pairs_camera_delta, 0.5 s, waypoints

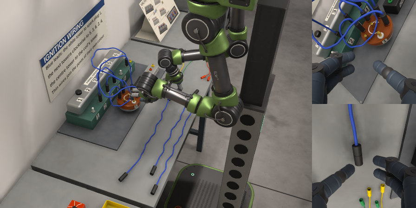R 76 -75 2083, -15 54 83, -92 -38 8, 29, tips 0 -23 146, 12 22 146, -12 22 146. L -85 -29 1820, -49 14 86, 84 34 42, 28, tips 0 23 145, 12 -22 147, -12 -22 147. Base. Camera 1420, 0 -73 -68

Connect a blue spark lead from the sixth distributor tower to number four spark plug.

R: position x=+0 y=+0 z=+0 grip=+1 thumb thumb_x=+0 thumb_y=-1 thumb_z=+0 index index_x=+0 index_y=+1 index_z=+0 middle middle_x=+0 middle_y=+0 middle_z=+0 | L: position x=-33 y=+47 z=+42 rotation rx=+25.1 ry=+9.4 rz=-9.7 grip=+1 thumb thumb_x=+0 thumb_y=+0 thumb_z=+0 index index_x=+0 index_y=+1 index_z=+0 middle middle_x=+0 middle_y=+0 middle_z=-1
